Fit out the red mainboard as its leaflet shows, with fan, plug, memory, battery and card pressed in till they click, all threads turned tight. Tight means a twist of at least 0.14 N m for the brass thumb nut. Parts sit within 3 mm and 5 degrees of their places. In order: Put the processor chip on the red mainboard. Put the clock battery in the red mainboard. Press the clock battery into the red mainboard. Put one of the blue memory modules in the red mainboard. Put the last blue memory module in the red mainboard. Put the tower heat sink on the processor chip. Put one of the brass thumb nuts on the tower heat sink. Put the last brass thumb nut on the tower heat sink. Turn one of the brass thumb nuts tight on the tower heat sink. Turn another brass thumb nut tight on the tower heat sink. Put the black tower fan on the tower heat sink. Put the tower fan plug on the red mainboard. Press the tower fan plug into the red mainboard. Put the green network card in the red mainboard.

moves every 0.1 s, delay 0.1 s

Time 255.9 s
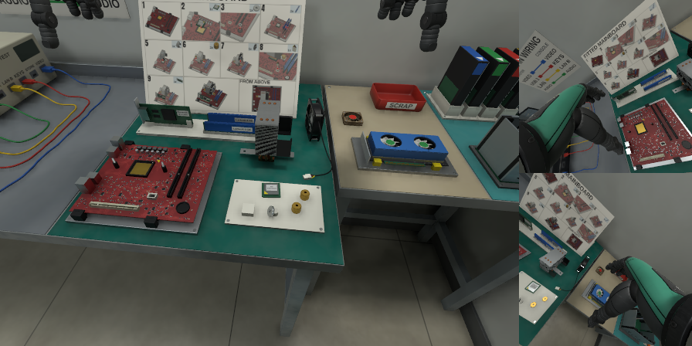C546 R544526338499600499497501600096t515488623i521606624m504606625r487607622l472604602e606519274 L437529346499600500503500400096t515512623i521394624m504394625r488393622l472396602e389527270

hold
B500503499
B499510497
B498521495
B497532492
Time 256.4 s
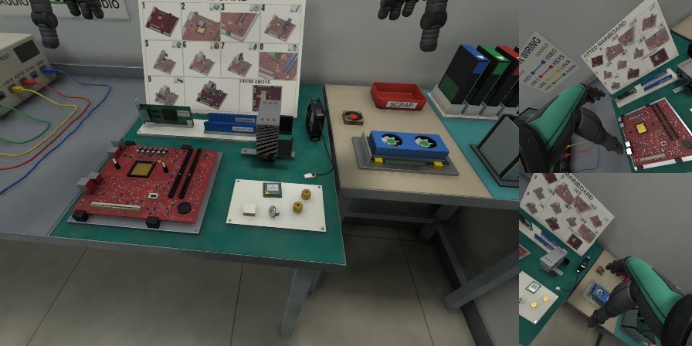C546 R544527338499600499497501600096t515488623i521606624m504606625r487607622l472604602e606519274 L437529346499600500503500400096t515512623i521394624m504394625r488393622l472396602e389526270

R495498499 L495500499 B497541490
B497548488
B497553487
B496556485
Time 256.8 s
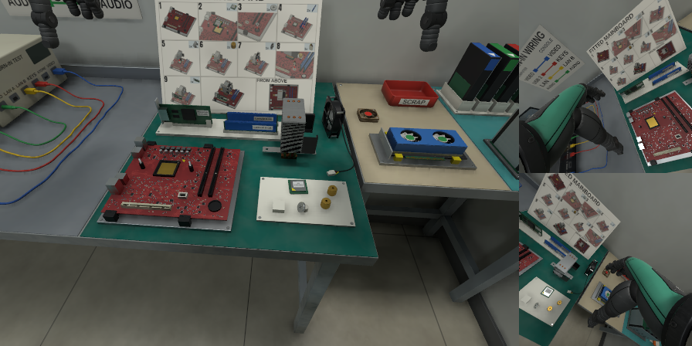C546 R544526338499600499497501600096t515488623i521606624m504606625r487607622l472604602e609519275 L437529346499600500503500400096t515512623i521394624m504394625r488393622l472396602e391526270

B496558485
B496558485
B496555486
B496550488
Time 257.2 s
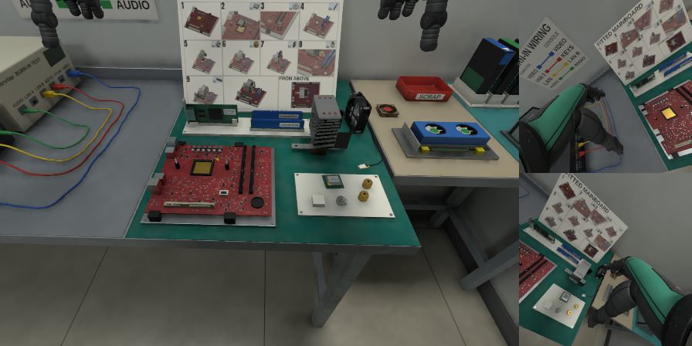C546 R544526338499600499497501600096t515488623i521606624m504606625r487607622l472604602e609519275 L437529346500600500503500400096t515512623i521394624m504394625r488393622l472396602e392527270

B497544489
B497536491
B498527493
B499517496
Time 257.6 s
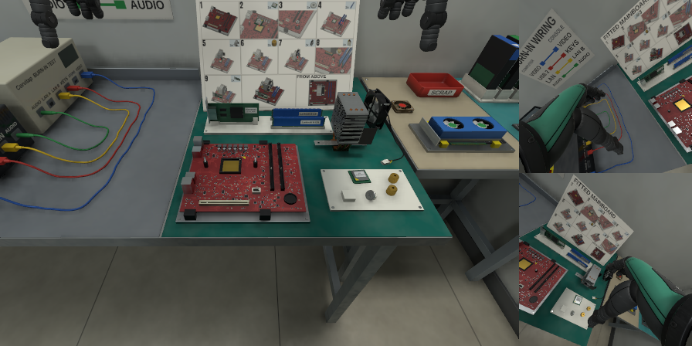C546 R544526338500600499497501600096t515488623i521606624m504606625r487607622l472604602e608519274 L437529346500600500503500400096t515512623i521394624m504394625r487393622l472396602e391526270

hold
hold
hold
hold
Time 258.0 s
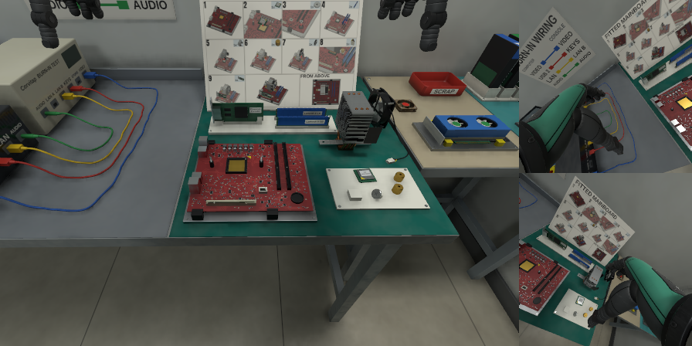C546 R544526338499600499497501600096t515488623i521606624m504606625r487607622l472604602e606519274 L437529346499600500503500400096t515512623i521394624m504394625r488393622l472396602e389526270

hold
hold
hold
hold
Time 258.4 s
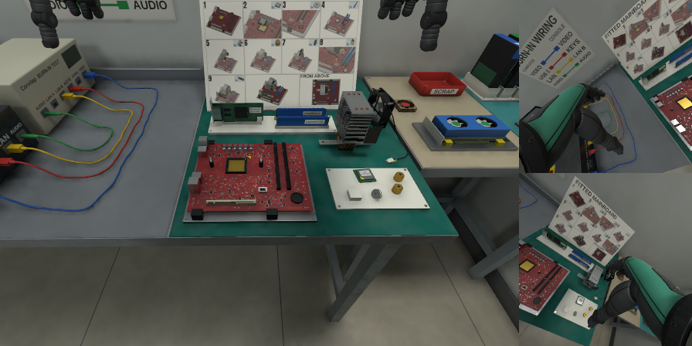C546 R544526338499600499497501600096t515488623i521606624m504606625r487607622l472604602e607519274 L437529346500600500503500400096t515512623i521394624m504394625r488393622l472396602e389526270

hold
hold
hold
R498500499500500501500
R495502499499499503500
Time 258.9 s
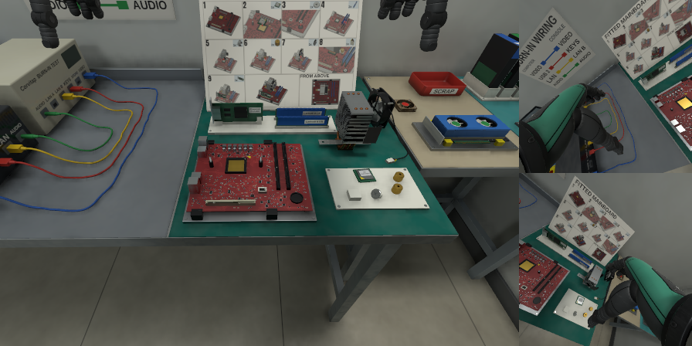C546 R544526338499600499497501600096t515488623i521606624m504606625r487607622l472604602e606519274 L437529346499600500503500400096t515512623i521394624m504394625r487393622l472396602e389526270

R491504498498499507500
R485506497496499511500
R480507496495499514500
R475508494493498518500e502508500
